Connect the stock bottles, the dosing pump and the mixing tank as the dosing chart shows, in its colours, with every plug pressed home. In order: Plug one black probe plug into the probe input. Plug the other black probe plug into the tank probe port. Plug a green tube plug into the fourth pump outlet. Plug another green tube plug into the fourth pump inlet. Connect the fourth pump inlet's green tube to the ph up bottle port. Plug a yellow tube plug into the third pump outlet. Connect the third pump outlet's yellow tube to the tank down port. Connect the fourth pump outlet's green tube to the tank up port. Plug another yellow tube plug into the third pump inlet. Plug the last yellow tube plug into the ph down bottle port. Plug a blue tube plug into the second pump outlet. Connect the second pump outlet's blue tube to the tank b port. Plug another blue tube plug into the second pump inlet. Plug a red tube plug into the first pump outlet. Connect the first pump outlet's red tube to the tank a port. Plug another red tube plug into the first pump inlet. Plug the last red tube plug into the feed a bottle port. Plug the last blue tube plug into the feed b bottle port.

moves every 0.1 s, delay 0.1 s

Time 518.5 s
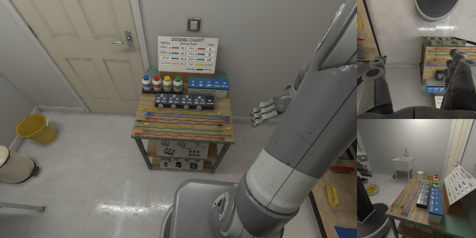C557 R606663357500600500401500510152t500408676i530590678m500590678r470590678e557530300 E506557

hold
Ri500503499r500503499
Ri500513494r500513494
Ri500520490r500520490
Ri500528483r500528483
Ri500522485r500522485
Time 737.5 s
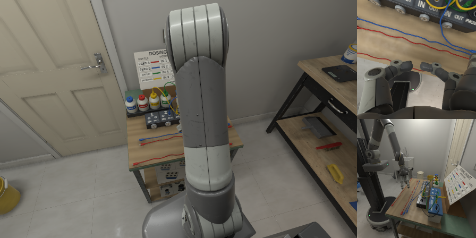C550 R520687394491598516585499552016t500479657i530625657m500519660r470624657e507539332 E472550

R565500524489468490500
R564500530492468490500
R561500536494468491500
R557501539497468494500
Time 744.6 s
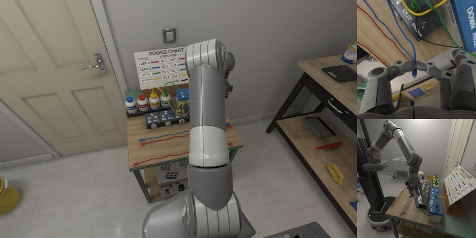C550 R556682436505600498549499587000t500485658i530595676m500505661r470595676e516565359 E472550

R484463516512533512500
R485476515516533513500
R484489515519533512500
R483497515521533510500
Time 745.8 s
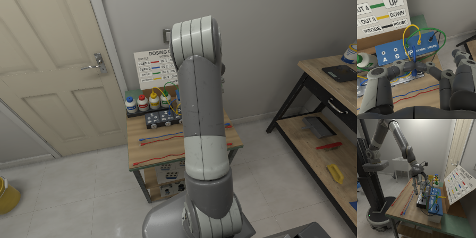C550 R539664453507580559599500488000t500485658i530595676m500505661r470595676e508546341 E472550

R495500504505508499500
R495502503505507499500
R496501503505508499500
R494499506508512497500e525501503
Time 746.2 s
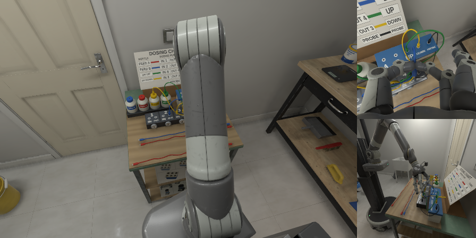C550 R538665455517575564597500475000t500485658i530595676m500505661r470595676e513545340 E472550

R488499509511515495500
R487500511513517495500
R485502513514518494500
R483502515516518490500
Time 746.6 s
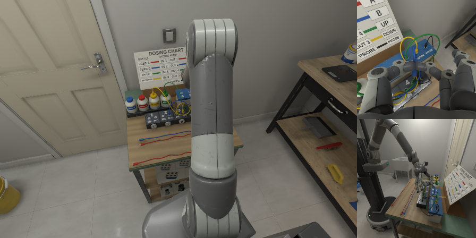C550 R534664458534565569590500456000t500485658i530595676m500505661r470595676e514547344 E472550

R482503517519516487500
R480503518520510486500
R481503517519504485500
R483502517519501485500
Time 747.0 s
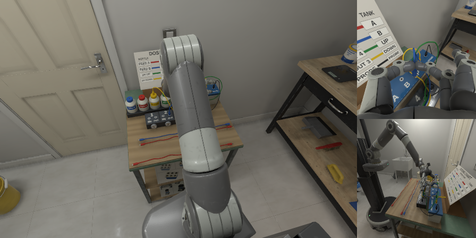C550 R528665465558539572578500437000t500485658i530595676m500505661r470595676e498562353 E472550

R484502516517500486500
R486503513514500488500
R490504509510500492500
R495509505506499495500
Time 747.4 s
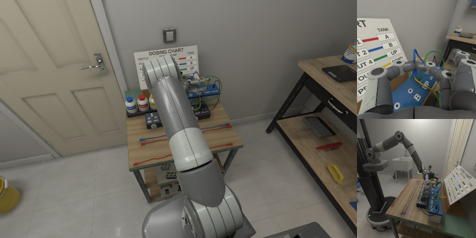C550 R520665473564507577577500436000t500485658i530595676m500505661r470595676e483583361 E472550

R498516503
R499524501501500499500
R499525500e499523507
R500522500e501519506
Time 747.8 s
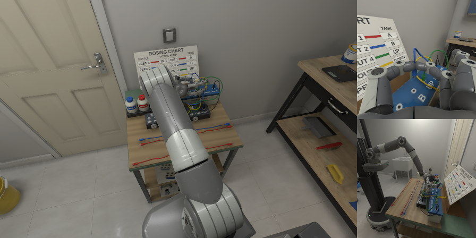C550 R519672474564502577577500436000t500485658i530595676m500505661r470595676e481590363 E472550

R501516500
hold
R500502500500499500500
hold
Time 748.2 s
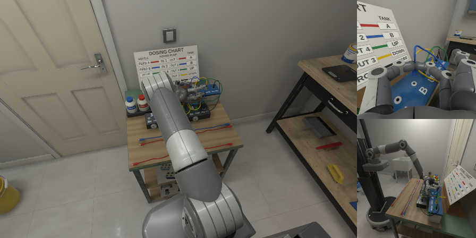C550 R519678474564502577577500436000t500485658i530595676m500505661r470595676e482596364 E472550

hold
hold
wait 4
R499501499
R499502499
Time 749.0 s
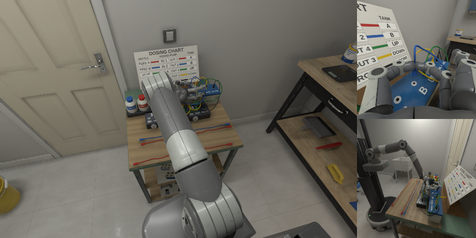C550 R520678474563502578578500437000t500485658i530595676m500505661r470595676e482596364 E472550

R499504499
R500506499
R500507499
R500508500
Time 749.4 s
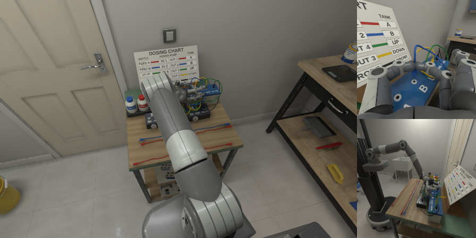C550 R519680473563502578578500437000t500485658i530595676m500505661r470595676e481597364 E472550

R499508500
R500508499
R500507499
R499506499
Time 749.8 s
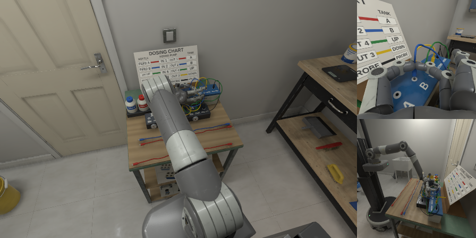C550 R519683474563503578578500437000t500485658i530595676m500505661r470594676e481600365 E472550

R499505498
R498504497500501500500
R496504495
R495505493499500501500
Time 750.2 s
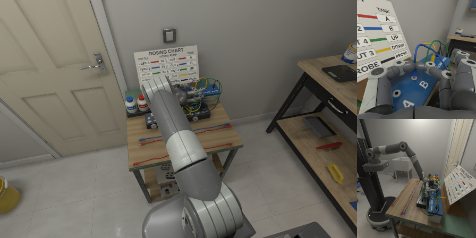C550 R519684473564504577577500436000t500485659i530595676m500505661r470594676e481599365 E472550

R495506494
R495507495
R496510495
R496511495
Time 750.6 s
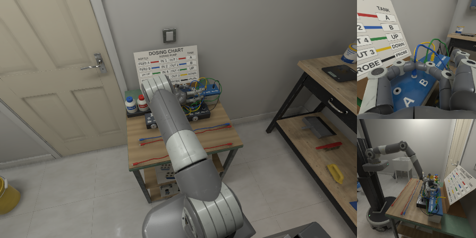C550 R518684473563505577577500437000t500485659i530595676m500505662r470594676e481599365 E472550

R496511495
R495511494
hold
hold
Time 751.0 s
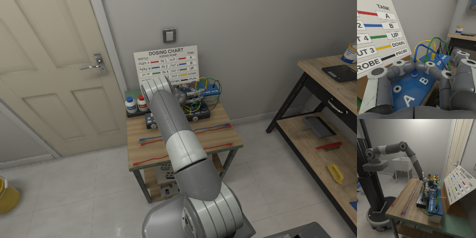C550 R518686472563505577577499437000t500485659i530595676m500505662r470594676e481600365 E472550

R496505495
R497503496
hold
hold
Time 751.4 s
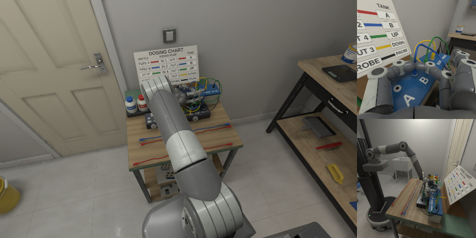C550 R518686472563505577577499437000t500485659i530595676m500505662r470594676e481599365 E472550

R497502496t500516490i500502499m500477482r500503499
Rt500508494i500514493m500490490r500513493
Rt500498498i500520488m500507497r500525485
Rt500495499i500520488m500513498
R497502495t500493500i500515489m500513499r500520486
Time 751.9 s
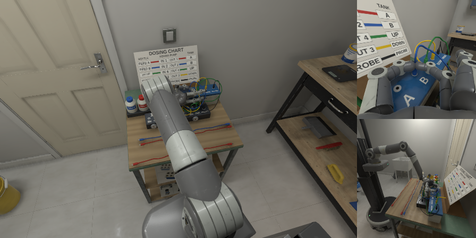C550 R518685472563505577578499437000t500485658i530607671m500507661r470604671e481599365 E472550

R497502494t500495501i500512490m500509501r500517486
R493499489t500498500m500503501r500516486
R488496484501501501500i500504496r500513488
R485490481498501503500m500499500r500509491
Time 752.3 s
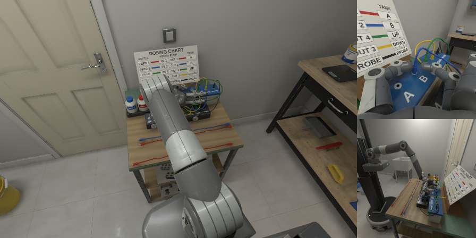C550 R516684469563506578578499437016t500480658i530624658m500519660r470627655e479596363 E472550

R486483481495501505500
R491476483491500508500r500502498
R497473485487498511500r500495505
R504474482484495512500r500493508
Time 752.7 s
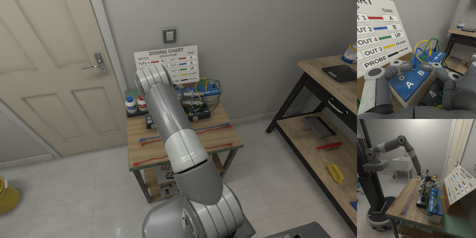C550 R512677462560520577579500439015t500480658i530624657m500518660r470633649e483576357 E472550

R507477478483492512500r500493507
R509481472482490511500
R510486466481487511500
R512491462480485511500r500501499
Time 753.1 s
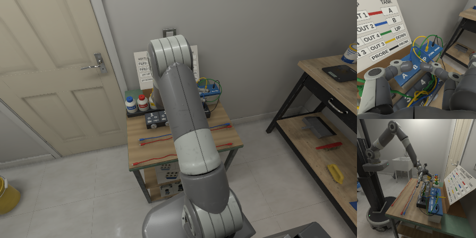C550 R514669453547545576585499447015t500480658i530624657m500518660r470624658e495556348 E472550

R515494460481483509500
R516497464484482507500
R517499473487483504500
R518500480490484503500
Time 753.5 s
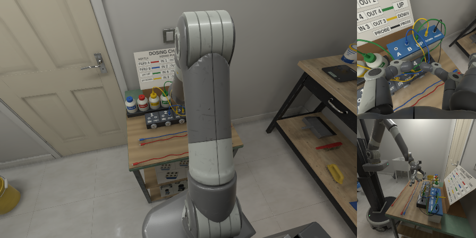C550 R519667435519570569596500473015t500480658i530624657m500518660r470623659e515537331 E472550

R519500486490483502500
R522499491490483501500
R524499495490483501500
R525499498489483501500
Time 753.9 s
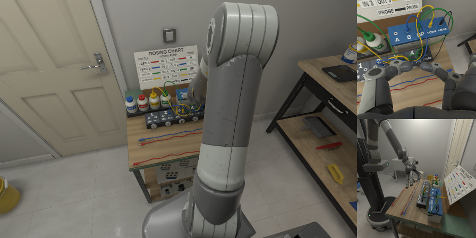C550 R526667430504578562600499495015t500480658i530624657m500518660r470623659e526535327 E472550

R526499499488482500500
R526499499488482499500
R526499499489482498500
R525499499489481497500
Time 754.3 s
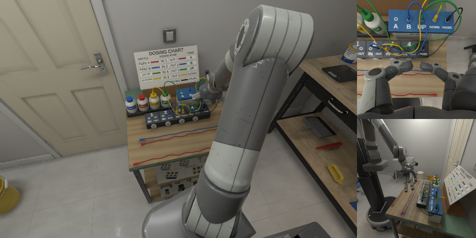C550 R537667428490588547598499521015t500480658i530624657m500518660r470623659e539537326 E472550

R525499499489479496500
R525499500490478495500
R524500500491477494500
R524500499491475493500
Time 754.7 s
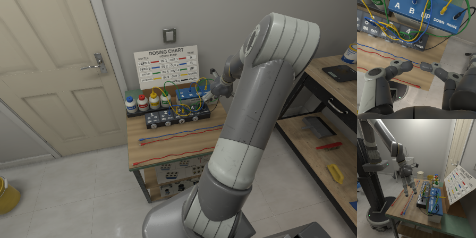C550 R547667427484594528586499551015t500480658i530624657m500518660r470623659e546541330 E472550

R523500499491474492500
R523500499492473492500
R522502499493471491500
R522506499495470490500
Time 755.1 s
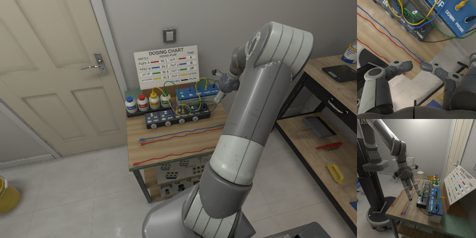C550 R559667426488599508554500584015t500480658i530624657m500518660r470623659e550549338 E472550

R521514499496471489500
R521526498497471488500e504514513
R521538498498471489500
R520548498500473490500
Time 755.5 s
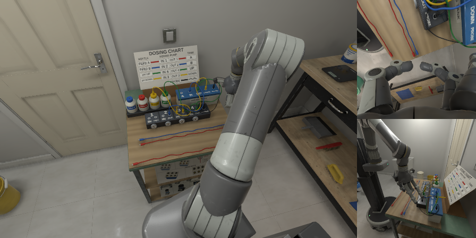C550 R568673425501600500517499599015t500480658i530624657m500518660r470623659e552554342 E472550

R517552498501478491500
R511553498501485493500
R506549499501491495500
R502541500501496497500
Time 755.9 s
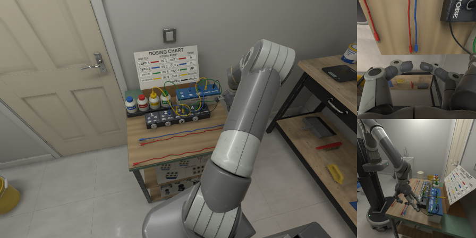C550 R576695425513599502483500599015t500480658i530624657m500518660r470623659e554563349 E472550

R500529500502498499500
R499516500
R500507500
hold
